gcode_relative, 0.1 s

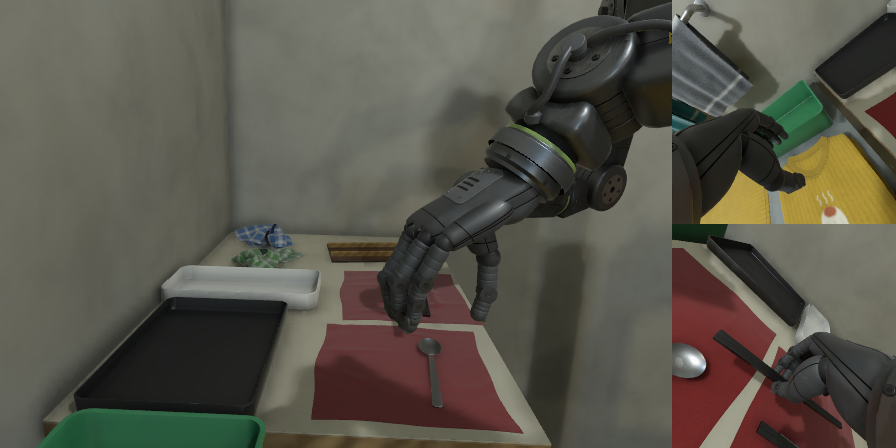R 441 -96 61, 6 -2 -100, 100 0 6, 7, tips 11 29 105, 19 48 105, 5 49 105, -8 36 47, -18 35 43. L 462 346 217, 0 0 -100, -98 -17 0, 50, tips 12 -8 104, 18 -71 106, 3 -71 105, -10 -71 102, -23 -73 92. Base. Camera 529 714 373, 5 -97 -24, -100 -6 2

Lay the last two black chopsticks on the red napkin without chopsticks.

T1 G91 G1 X-3.0 Y19.2 Z-0.3 A-0.4 B0.0 C-0.6 S0.0
T2 G91 G1 X0.0 Y0.0 Z0.0 A0.0 B0.0 C0.0 S50.3
